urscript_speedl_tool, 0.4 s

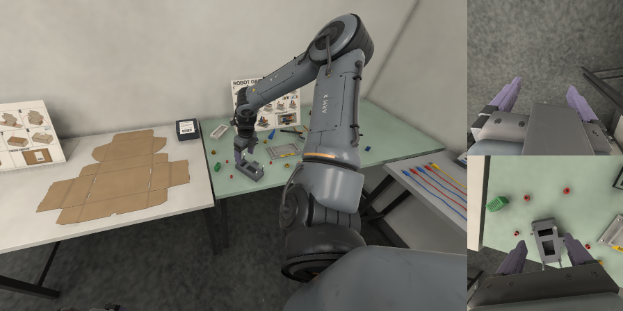R 50 560 580, 0 100 0, 69 0 73, 75. L -321 672 1, 0 100 0, 10 0 99, 94. Base. Head -84 44. Camera 1447, 0 69 72, 100 0 0

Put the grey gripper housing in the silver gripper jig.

speedl(in_tool([-0.001, 0.003, 0.090, 0.00, 0.00, -0.02]), a=5) # right
rq_move(52) # right
speedl(in_tool([0.000, 0.000, 0.000, 0.00, 0.00, 0.00]), a=5) # left
rq_move(0) # left
set_base([0.000, 0.000, 0.000])
set_head([0.00, 0.00])
